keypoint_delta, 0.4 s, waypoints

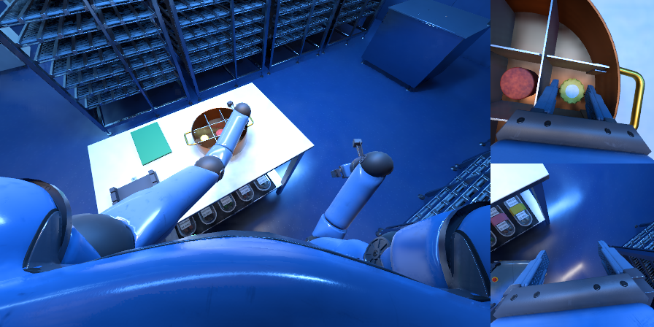R 423 612 307, 22 91 36, 95 -29 14, 94. L -52 715 637, -18 90 40, 92 0 40, 52. Base. Camera 755, 0 87 49, 100 0 0

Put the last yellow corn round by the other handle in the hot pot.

R500500500 L490423493502499500503501498 B500500500
